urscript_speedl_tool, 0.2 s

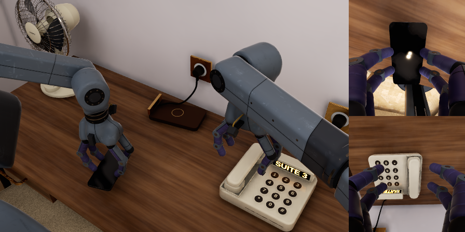R 151 682 648, 0 100 0, -81 0 59, 89, tips 22 -54 176, 22 54 176, -22 55 176, -22 -54 176. L -220 785 724, 0 100 0, 95 0 -31, 51, tips 22 34 175, 22 -36 175, -22 -36 176, -22 38 176. Camera 874, -3 65 76, 100 4 0

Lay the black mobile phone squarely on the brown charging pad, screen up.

speedl(in_tool([0.000, 0.000, 0.000, 0.00, 0.00, 0.00]), a=5) # right
rq_move(104) # right
set_thumb([0.000, 0.000, 0.000]) # right
set_index([0.000, 0.000, 0.000]) # right
set_middle([0.000, 0.000, 0.000]) # right
set_ring([0.000, 0.000, 0.000]) # right
speedl(in_tool([0.000, 0.000, 0.000, 0.00, 0.00, 0.00]), a=5) # left
rq_move(194) # left
set_thumb([0.000, -0.008, -0.005]) # left
set_index([0.000, 0.017, -0.007]) # left
set_middle([0.000, 0.017, -0.007]) # left
set_ring([0.000, -0.013, -0.005]) # left
